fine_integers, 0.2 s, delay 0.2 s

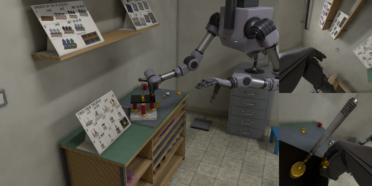R 499 -380 180, 0 0 -100, -52 -86 0, 23, tips 14 27 124, 22 64 125, 5 65 125, -12 41 57, -27 39 52. L 421 286 427, 76 4 -65, -65 20 -74, 96, tips 15 12 123, 26 -105 124, 5 -106 125, -16 -106 122, -40 -102 103. Base. Camera 1111 1415 975, -25 -89 -38, -96 29 -4
49858,-38011,18042,30263,-8423,50,2259,1371,2679,12439,2197,6397,12533,500,6479,12516,-1156,4086,5713,-2746,3890,5207,42098,28557,42706,-15151,18274,-6484,9600,1503,1198,12309,2592,-10544,12443,500,-10621,12529,-1612,-10636,12167,-3973,-10204,10318,0,0,0

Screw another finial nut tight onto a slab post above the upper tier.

49856,-37822,18052,30990,5659,53,2682,1423,2503,12380,2199,6715,12503,500,6784,12462,-1144,4103,5675,-2757,3887,5225,42045,28566,42685,-15156,18278,-6481,9600,1500,1195,12309,2592,-10541,12444,500,-10617,12530,-1612,-10636,12167,-3972,-10202,10319,-3,0,1
